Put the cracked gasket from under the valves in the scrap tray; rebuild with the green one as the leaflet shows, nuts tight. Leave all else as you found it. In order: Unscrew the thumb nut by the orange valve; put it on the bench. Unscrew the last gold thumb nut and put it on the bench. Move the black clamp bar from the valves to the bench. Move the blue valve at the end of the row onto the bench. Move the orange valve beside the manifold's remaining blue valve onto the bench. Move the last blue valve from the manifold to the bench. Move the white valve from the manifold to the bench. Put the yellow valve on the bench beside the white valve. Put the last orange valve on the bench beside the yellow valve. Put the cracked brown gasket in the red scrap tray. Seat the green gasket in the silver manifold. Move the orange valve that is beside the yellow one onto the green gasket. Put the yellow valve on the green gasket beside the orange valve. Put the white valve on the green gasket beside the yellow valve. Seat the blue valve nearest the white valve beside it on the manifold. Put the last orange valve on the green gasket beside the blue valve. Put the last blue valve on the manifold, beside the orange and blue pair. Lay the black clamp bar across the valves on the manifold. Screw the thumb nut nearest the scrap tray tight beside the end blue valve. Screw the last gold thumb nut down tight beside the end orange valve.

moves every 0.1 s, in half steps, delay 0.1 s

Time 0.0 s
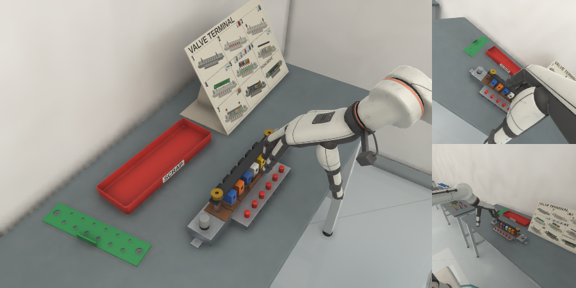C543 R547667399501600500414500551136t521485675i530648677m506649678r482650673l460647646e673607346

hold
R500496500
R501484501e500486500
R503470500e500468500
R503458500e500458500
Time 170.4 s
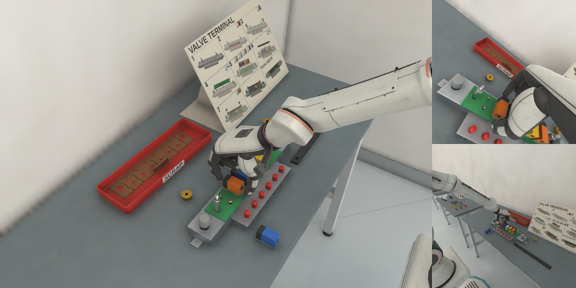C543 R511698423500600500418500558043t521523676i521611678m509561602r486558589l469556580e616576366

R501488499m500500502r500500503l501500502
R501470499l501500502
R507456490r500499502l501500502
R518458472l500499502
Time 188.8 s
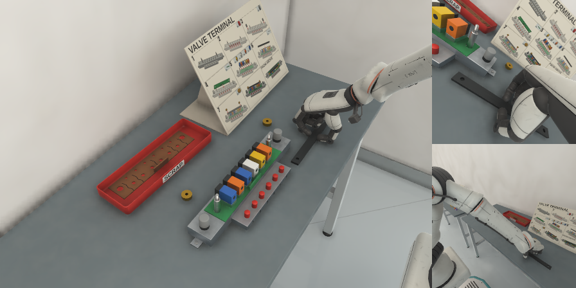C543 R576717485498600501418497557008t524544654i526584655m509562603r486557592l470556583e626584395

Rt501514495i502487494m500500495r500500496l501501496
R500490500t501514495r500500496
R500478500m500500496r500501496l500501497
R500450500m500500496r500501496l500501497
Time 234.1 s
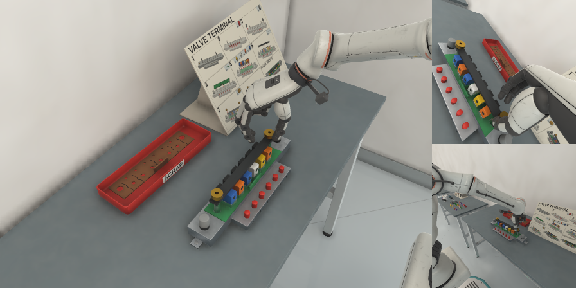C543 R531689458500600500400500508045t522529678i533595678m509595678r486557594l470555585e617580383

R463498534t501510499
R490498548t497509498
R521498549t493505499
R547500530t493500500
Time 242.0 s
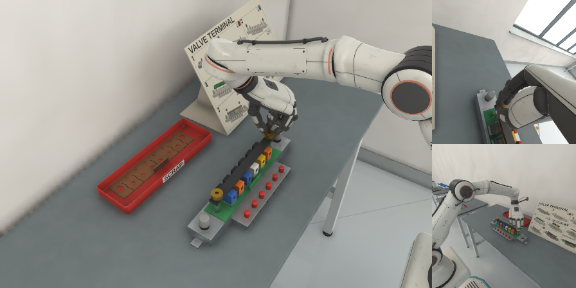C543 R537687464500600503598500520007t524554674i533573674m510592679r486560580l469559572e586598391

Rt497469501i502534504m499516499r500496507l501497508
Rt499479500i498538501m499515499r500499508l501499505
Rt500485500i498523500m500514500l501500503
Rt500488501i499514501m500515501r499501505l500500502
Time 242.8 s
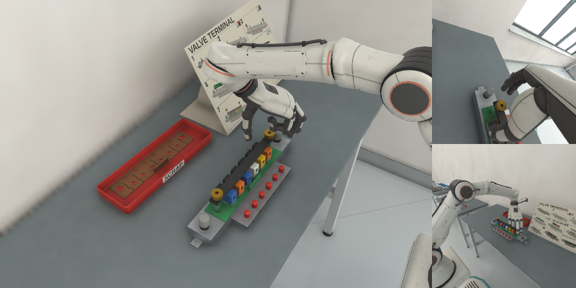C543 R537689461500600500598500520101t521506677i533627678m509629678r486557593l469556582e586598391

Rt500484499m500514500l501499502
hold
Ri500505499m500504500
Ri500505499
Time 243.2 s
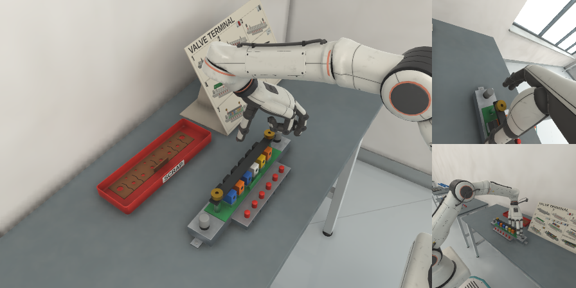C543 R537689462500600500598500520136t521485675i534644678m509648678r486557594l470555585e586598391

hold
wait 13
R501494499500490500500
R501492499500476500500
R501484499500458500500
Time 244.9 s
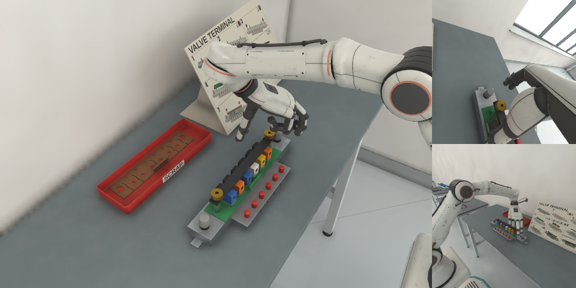C543 R537689462500600500597500523136t521485675i534648677m509649678r486557594l470555585e586598390

R501478499500442500500
R506470495501434501500
R512466492501432501500
R522462485503432500500
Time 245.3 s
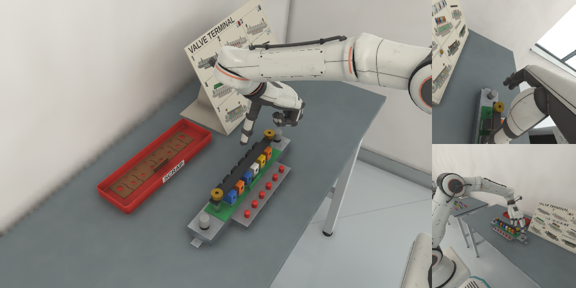C543 R537685461500600499581500559136t521485675i534648677m509649678r486557594l470555585e594589382

R533462477503432500500
R541460471501432501500
R545460469501432501500
R545460469500432500500
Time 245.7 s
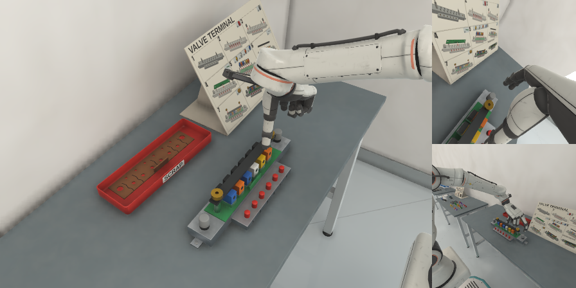C543 R543678457500600500541500591136t521485675i534648677m509649678r486557594l470555585e614577369

R547460468500432500500
R545462472501436501500
R542466475501442501500
R533472480500454500500
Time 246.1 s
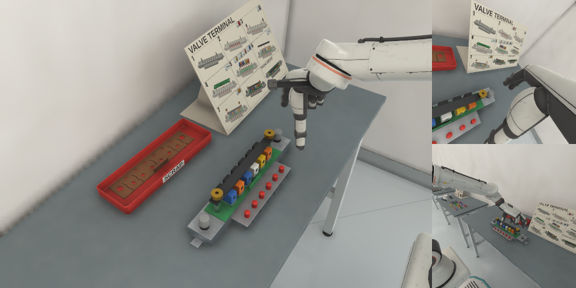C543 R552670451500600500490500600136t521485675i534648677m509649678r486557594l470555585e635573354

R523478484500466500500
R513488491499480501500
R506494497
hold
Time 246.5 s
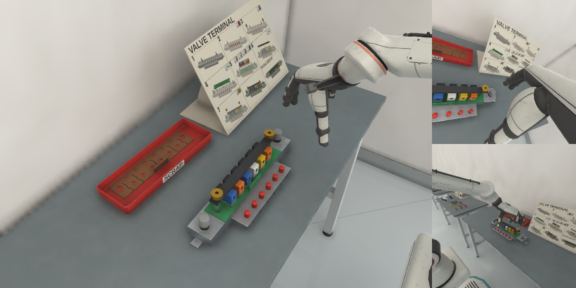C543 R557665447500600501463499593136t521485675i534648677m509649678r486557594l470555585e643574346

hold
hold
hold
R501500501
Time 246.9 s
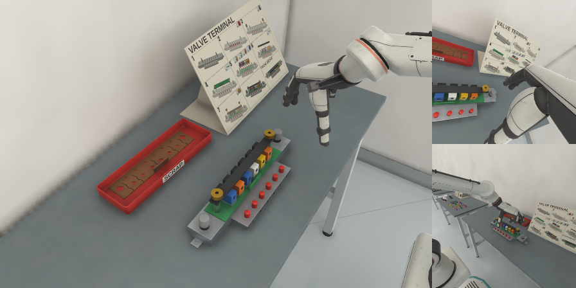C543 R557665447500600500463500593136t521485675i534648677m509649678r486557594l470555585e643574346

hold
R501500501
hold
hold
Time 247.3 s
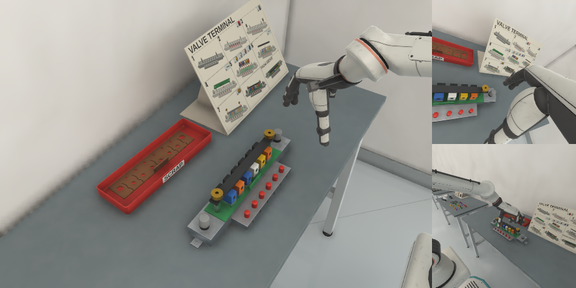C543 R557665447500600500464500593136t521485675i534648677m509649678r486557594l470555585e643574346

hold
hold
hold
hold
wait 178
done
